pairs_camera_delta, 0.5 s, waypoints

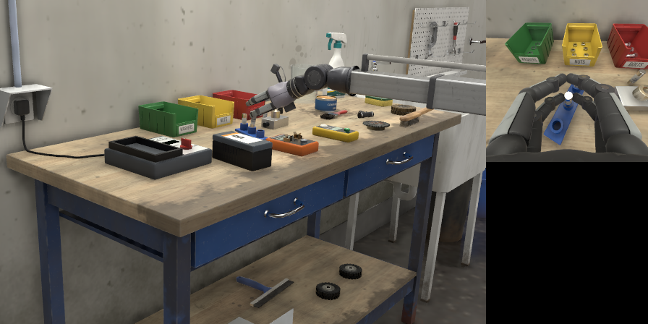R 32 -163 1828, -74 30 59, 55 -22 80, 0, tips 18 -7 146, 18 6 146, -18 15 147, -18 -11 147. Camera 453, 3 -96 -29

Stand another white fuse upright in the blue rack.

position x=-2 y=+3 z=+3 rotation rx=-0.8 ry=+0.2 rz=-0.9 thumb thumb_x=+0 thumb_y=+2 thumb_z=-1 index index_x=+0 index_y=-3 index_z=-1 middle middle_x=+0 middle_y=-7 middle_z=-2 ring ring_x=+0 ring_y=+7 ring_z=-2
